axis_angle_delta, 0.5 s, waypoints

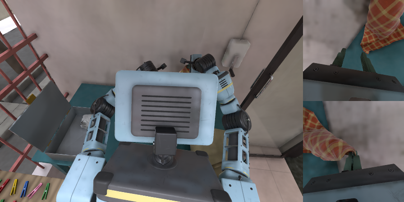R 760 -110 1047, 76 22 -61, 61 11 79, 2. L 692 108 972, 63 2 -78, -71 -41 -58, 47. Base. Camera -32 17 1569, 67 8 -74, 14 -99 2

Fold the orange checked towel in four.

right position: -0.1 -3.3 -0.5; rotation: 0.10 0.00 0.99 6.0; gripper: 0.0
left position: -2.7 -4.7 -6.6; rotation: -0.52 0.39 0.76 18.5
